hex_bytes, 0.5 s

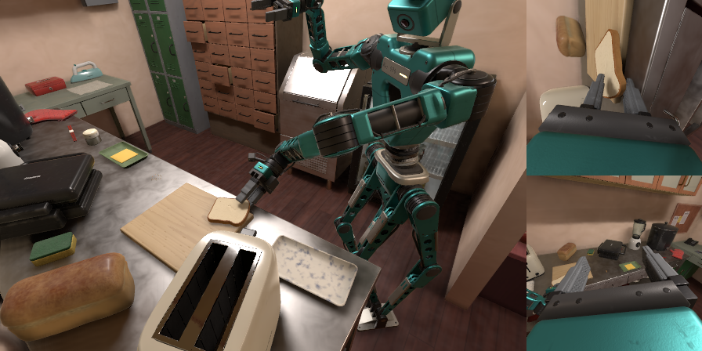R -11 99 1070, -89 7 -45, -45 -26 85, 94. L -92 558 625, -66 44 -60, 33 90 30, 36. Camera 589, -4 59 80, 100 6 0

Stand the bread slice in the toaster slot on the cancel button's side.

800800800800800800000800800800800800800E91
